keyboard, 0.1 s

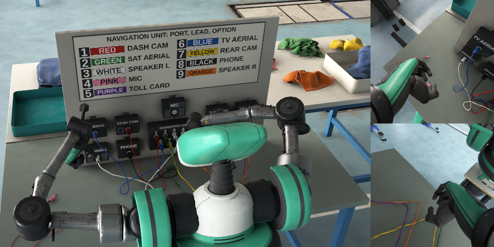R 179 1111 1335, 21 93 31, 65 11 -75, 12, tips 18 28 106, 17 66 108, 7 43 74, -10 40 66, -22 39 59. L -310 1049 1273, 45 84 30, 90 -42 -15, 10, tips 17 -29 106, 17 -65 108, 6 -44 74, -10 -40 66, -22 -40 59. Base. Camera 1272, 2 57 82, 100 -3 0

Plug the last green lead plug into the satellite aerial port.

R> a13 f3 s5 e6 L> a7 r7 s8 e4 j2
